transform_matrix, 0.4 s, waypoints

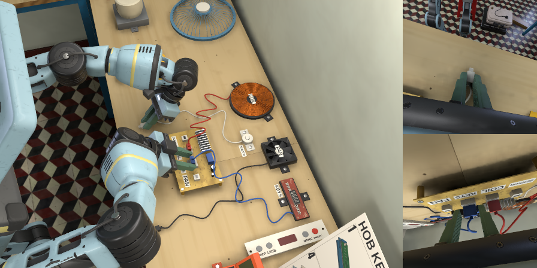R 625 -53 54, 75 -12 -65, 16 99 0, 33. L 573 140 16, -60 6 -80, 9 100 0, 13. Camera 382 -671 1139, 24 52 -82, 91 -41 0
right matrix: -0.645 0.164 0.746 0.625 0.110 0.986 -0.121 -0.053 -0.756 0.004 -0.654 0.054; gripper: 0.033
left matrix: -0.795 0.087 -0.600 0.573 0.067 0.996 0.055 0.140 0.603 0.004 -0.798 0.016; gripper: 0.013

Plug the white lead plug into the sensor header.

right matrix: -0.730 0.156 0.665 0.602 0.122 0.988 -0.098 -0.054 -0.672 0.009 -0.740 0.068
left matrix: -0.861 0.086 -0.501 0.573 0.072 0.996 0.047 0.140 0.503 0.005 -0.864 0.038; gripper: 0.000
